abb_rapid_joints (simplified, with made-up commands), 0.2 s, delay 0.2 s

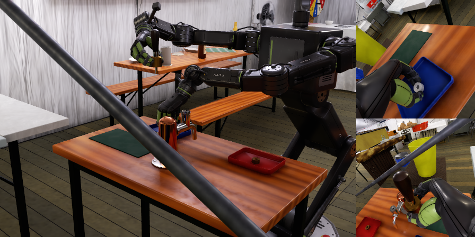R joints 94 40 -77 65 -61 55 -154, 638 -138 1089, -13 76 -64, 99 17 0, 34, tips 15 22 124, 24 70 125, 6 71 125, -10 43 56, -22 42 51. L joints 76 -11 -86 58 42 -70 65, 562 -164 822, -1 1 -100, -98 19 1, 19, tips 15 -28 124, 24 -61 125, 7 -62 125, -10 -41 59, -22 -40 54. Torso joints 347. Camera 1394 941 1315, -59 -74 -31, -78 62 1
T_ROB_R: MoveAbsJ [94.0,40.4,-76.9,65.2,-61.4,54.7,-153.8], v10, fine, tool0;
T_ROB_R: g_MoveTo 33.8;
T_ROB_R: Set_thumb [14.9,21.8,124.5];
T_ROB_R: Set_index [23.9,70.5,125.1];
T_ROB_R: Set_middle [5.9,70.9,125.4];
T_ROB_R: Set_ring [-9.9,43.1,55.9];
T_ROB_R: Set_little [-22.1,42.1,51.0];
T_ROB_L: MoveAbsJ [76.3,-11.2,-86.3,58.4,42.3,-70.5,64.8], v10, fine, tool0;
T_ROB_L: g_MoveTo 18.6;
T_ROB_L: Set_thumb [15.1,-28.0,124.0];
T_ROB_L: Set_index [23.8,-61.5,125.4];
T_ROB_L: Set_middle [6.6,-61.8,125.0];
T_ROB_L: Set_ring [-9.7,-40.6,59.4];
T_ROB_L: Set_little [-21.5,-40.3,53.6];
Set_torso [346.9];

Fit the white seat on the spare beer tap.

T_ROB_R: MoveAbsJ [94.2,40.4,-76.9,65.2,-61.4,54.8,-153.6], v10, fine, tool0;
T_ROB_R: g_MoveTo 18.9;
T_ROB_R: Set_thumb [17.0,42.2,119.4];
T_ROB_R: Set_index [22.6,60.6,123.5];
T_ROB_R: Set_middle [6.1,60.9,122.3];
T_ROB_R: Set_ring [-10.0,43.4,55.6];
T_ROB_R: Set_little [-21.7,42.1,51.2];
T_ROB_L: MoveAbsJ [82.2,-8.9,-85.4,62.9,47.4,-74.2,65.3], v200, fine, tool0;
T_ROB_L: g_MoveTo 3.6;
T_ROB_L: Set_thumb [14.9,-33.9,122.5];
T_ROB_L: Set_index [23.6,-59.3,124.1];
T_ROB_L: Set_middle [6.4,-58.7,123.9];
T_ROB_L: Set_ring [-9.7,-40.7,59.3];
T_ROB_L: Set_little [-21.0,-40.0,54.1];
Set_torso [345.9];
